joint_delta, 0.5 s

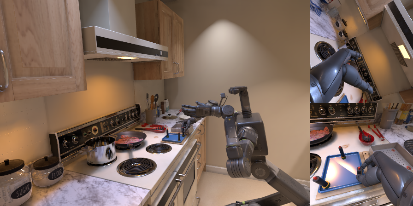R joints 119 24 -93 112 -122 81 -45, 542 20 66, 29 50 -82, 87 -50 0, 2, tips 15 34 124, 16 58 125, 7 45 63, -10 43 56, -22 42 51. L joints 39 75 39 136 62 -78 138, 395 373 355, 83 -53 17, -55 -83 11, 96, tips 15 12 123, 21 -106 124, 4 -106 125, -13 -107 122, -28 -104 102. Torso joints 170. Base. Camera 117 1536 567, 40 -90 -16, -91 -40 -4

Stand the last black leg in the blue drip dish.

R491499494502488497506498t506538480i508462477m500500500r500500500l500500500 L500500499500499501500500 B500500500
